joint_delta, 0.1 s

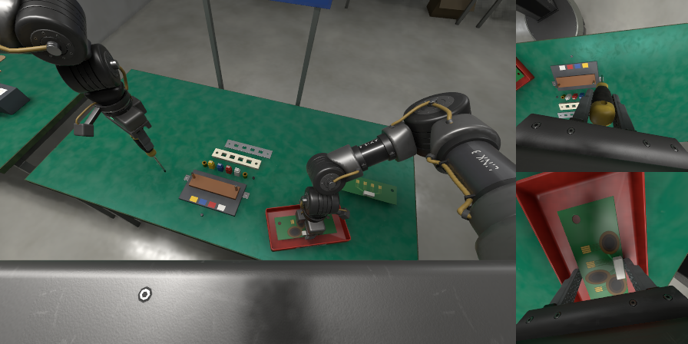R joints 71 19 -124 113 -59 -31 84, 331 -160 807, 0 0 -100, -99 -12 0, 76. L joints 112 42 -120 117 -70 9 125, 471 301 1074, -1 0 -100, 60 80 0, 32. Torso joints 850. Base. Head 0 60. Camera 117 0 1529, 50 0 -87, 0 -100 0

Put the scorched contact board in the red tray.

R489500499483510498483512 L500500500499500500499468 B500500500
